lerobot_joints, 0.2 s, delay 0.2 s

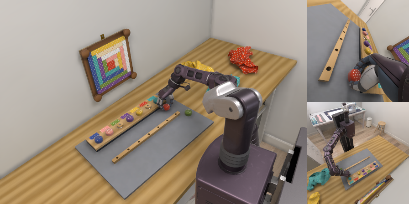R joints 77 65 -84 53 126 -68 -76, 520 -427 39, 1 1 -100, 59 80 1, 30, tips 13 17 104, 20 60 105, 5 60 105, -9 34 53, -18 32 48. Torso joints 599. Base. Camera -37 399 881, 47 -62 -63, -83 -55 -9
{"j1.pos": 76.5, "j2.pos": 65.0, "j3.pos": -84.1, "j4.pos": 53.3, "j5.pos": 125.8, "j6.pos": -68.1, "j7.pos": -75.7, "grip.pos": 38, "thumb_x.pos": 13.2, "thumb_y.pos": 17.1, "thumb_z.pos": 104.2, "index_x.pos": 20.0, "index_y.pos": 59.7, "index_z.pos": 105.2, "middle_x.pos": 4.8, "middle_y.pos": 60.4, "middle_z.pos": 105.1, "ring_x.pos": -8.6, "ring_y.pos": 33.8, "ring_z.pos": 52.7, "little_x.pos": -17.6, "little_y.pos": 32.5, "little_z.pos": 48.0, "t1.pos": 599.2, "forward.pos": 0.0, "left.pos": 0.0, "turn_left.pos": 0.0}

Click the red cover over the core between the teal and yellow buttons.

{"j1.pos": 83.7, "j2.pos": 60.2, "j3.pos": -84.7, "j4.pos": 54.3, "j5.pos": 118.5, "j6.pos": -65.2, "j7.pos": -57.8, "grip.pos": 19, "thumb_x.pos": 14.2, "thumb_y.pos": 40.9, "thumb_z.pos": 97.2, "index_x.pos": 18.9, "index_y.pos": 47.7, "index_z.pos": 102.2, "middle_x.pos": 4.8, "middle_y.pos": 48.4, "middle_z.pos": 101.0, "ring_x.pos": -8.6, "ring_y.pos": 33.8, "ring_z.pos": 50.8, "little_x.pos": -17.1, "little_y.pos": 32.8, "little_z.pos": 45.5, "t1.pos": 598.9, "forward.pos": 0.0, "left.pos": -0.2, "turn_left.pos": 0.0}
